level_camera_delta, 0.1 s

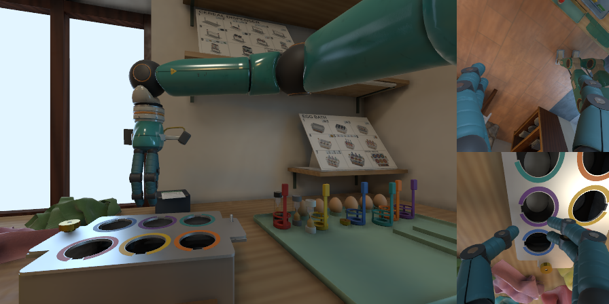R -161 87 388, 0 100 1, 19 1 -98, 39, tips 0 -29 145, 12 28 147, -12 28 146. L -429 -11 -330, 0 100 0, 70 0 72, 126, tips 0 75 145, 12 -74 147, -12 -74 147. Base. Head -46 0. Camera 230, 0 0 100, 100 0 0

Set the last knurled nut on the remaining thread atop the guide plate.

R561494524499502499499t500500500i500500500m500500500 L500500500500500500500 B500500500
